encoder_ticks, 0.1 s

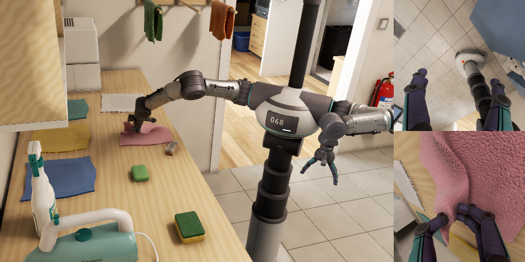R joints 112 24 -56 83 14 -30 -96, 184 -570 42, -35 -48 -80, 64 50 -58, 2, tips 0 -13 94, 8 3 93, -8 -2 94. L joints 130 51 60 123 112 80 -26, 276 170 130, 0 0 -100, 0 -100 0, 83, tips 0 50 96, 8 -49 97, -8 -49 97. Torso joints 332. Camera 1260 206 740, -80 -37 -47, -45 89 6
3326,2320,1409,2991,2206,1705,955,2,0,-13,94,8,3,93,-8,-2,94,3527,2629,2732,3452,3320,2955,1750,83,0,50,96,8,-49,97,-8,-49,97,332

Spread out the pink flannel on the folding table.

3254,2278,1403,2982,2251,1696,978,0,0,15,74,8,-14,81,-8,-25,76,3528,2629,2733,3452,3322,2956,1751,83,0,50,96,8,-49,97,-8,-49,97,332
